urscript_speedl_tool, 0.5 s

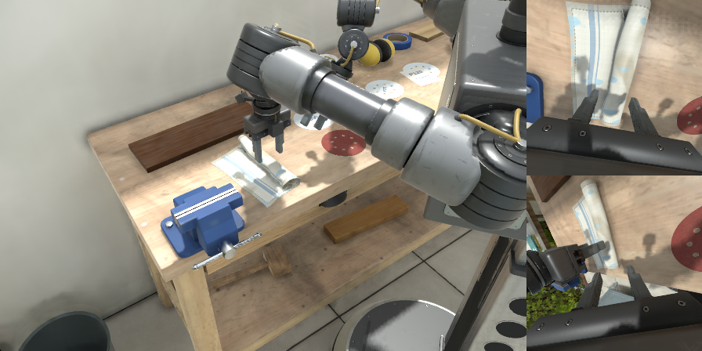R 95 602 897, -47 83 -31, 68 56 47, 44. L -18 669 867, 0 100 0, 82 0 57, 55. Base. Camera 732, -3 65 76, 100 5 0

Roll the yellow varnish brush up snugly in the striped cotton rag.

speedl(in_tool([0.001, 0.001, -0.003, 0.00, 0.00, 0.00]), a=5) # right
rq_move(153) # right
speedl(in_tool([0.001, 0.005, 0.078, 0.00, 0.00, 0.00]), a=5) # left
rq_move(116) # left
set_base([0.000, 0.000, 0.000])
